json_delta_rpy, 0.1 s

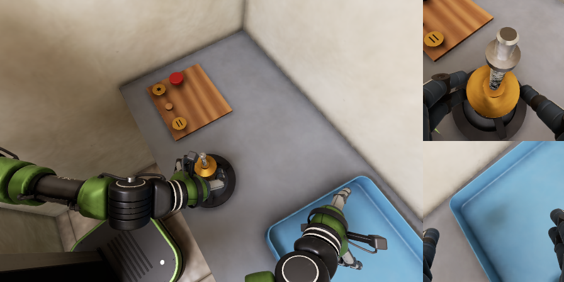R 655 -432 972, 57 -36 -74, -69 -69 -21, 126, tips 0 -75 146, 12 74 147, -12 74 147. L 516 -112 943, 59 32 -74, 47 -88 0, 60, tips 0 39 145, 12 -38 146, -12 -38 146. Base. Camera 428 -285 1522, 24 34 -91, 75 -66 -5

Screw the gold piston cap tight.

{"left": {"position": {"x": -0.6, "y": 0.0, "z": -0.1}, "rotation": {"roll": 0.0, "pitch": 0.0, "yaw": -1.5}, "grip": 0.32}}
